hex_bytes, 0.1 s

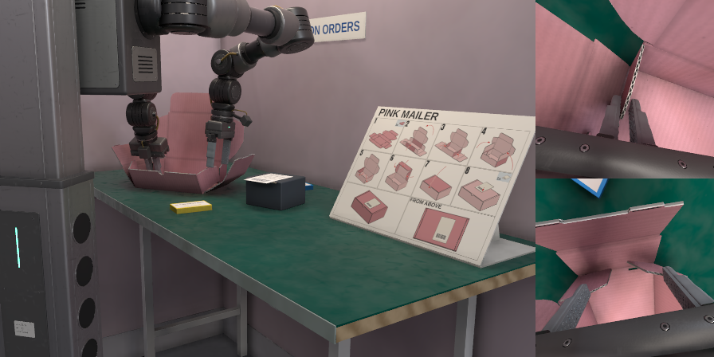R -147 251 1609, -11 99 -3, -30 -7 -95, 102. L -359 307 1730, 9 93 36, 96 1 -27, 13. Base. Camera 338, 0 18 98, 100 0 0

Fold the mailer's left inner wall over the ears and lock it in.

80080080080080080010E8287DE71B7DE7E181CE12800800800
